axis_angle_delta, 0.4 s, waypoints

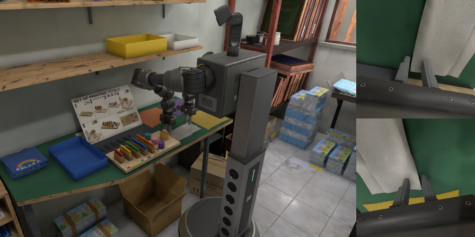R 446 -113 18, 0 0 -100, 100 2 0, 26. L 436 92 17, 0 0 -100, -100 -2 0, 25. Base. Camera -699 1100 895, 64 -62 -46, -69 -72 2

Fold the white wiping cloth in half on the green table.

right position: 0.0 0.0 -0.4
left position: 0.0 0.0 -0.4
base: 0.0 0.0 0.0
